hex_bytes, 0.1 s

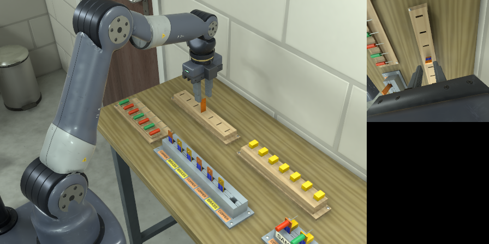R 26 736 1044, 0 100 -1, 78 0 63, 30. Base. Camera 827, -3 62 78, 100 4 0

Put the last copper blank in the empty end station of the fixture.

80E80E8377FE802830BAD800800800
